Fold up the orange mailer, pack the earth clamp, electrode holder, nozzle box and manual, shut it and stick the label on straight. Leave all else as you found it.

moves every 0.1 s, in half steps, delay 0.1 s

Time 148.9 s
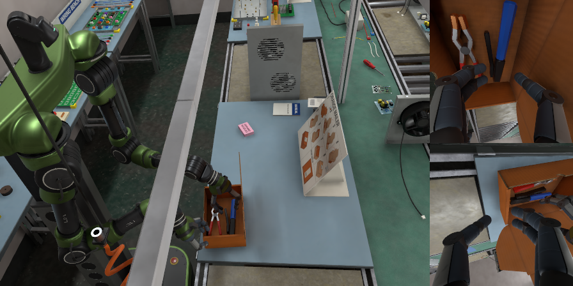C544 R456802439547585523495477597035t500474646i512525647m488526647e349768417 L479813479520594474598479499047t500532645i512467646m488469647e374771534

hold
hold
hold
L496496526500492503500t500505500i500496500m500495500
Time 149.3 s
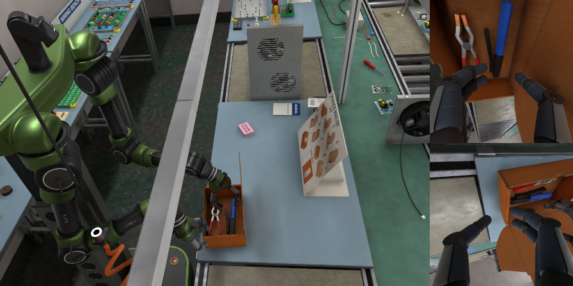C544 R456802439547585523495477597035t500474646i512525647m488526647e349768417 L479809479520594474598479499047t500532645i512468646m488468647e374771534

L496494554498480506500t500513500i500488500m500487500
L493492594497466510500t500521500i500480500m500479500
L493490623495454515500t500526500i500474500m500474500
L492490645494446516500t500521500i500479500m500479500
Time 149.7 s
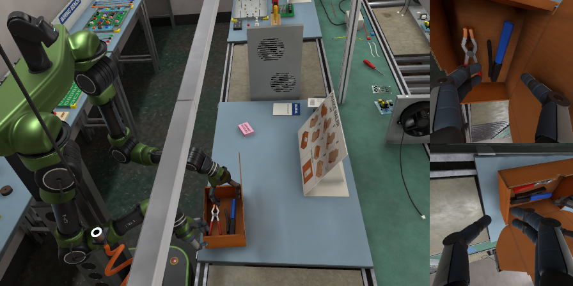C544 R456802439547585523495476597035t500474646i512525647m488526647e349768417 L478809489520595475598482511076t500547646i512454647m488454647e372771535

L495488656494440516500
L500490663495438515500t500508499
L505494664495436515500t500506499
L509496665497436513500t500505499
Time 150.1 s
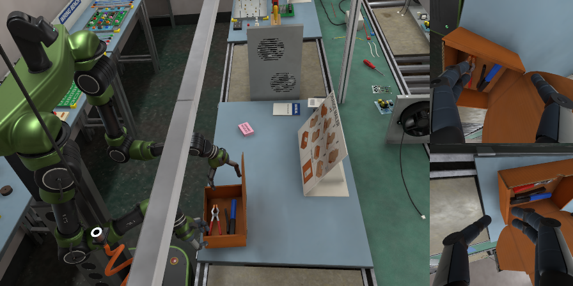C544 R456802439547585523495477597035t500474646i512525647m488526647e349768417 L478807514519596478590492542108t500563646i512438647m488438647e368771536

L515498665495434512500t500502500
L520502664497434510500t500499501
L523506664496434507500
L529510664496434507500t500498500
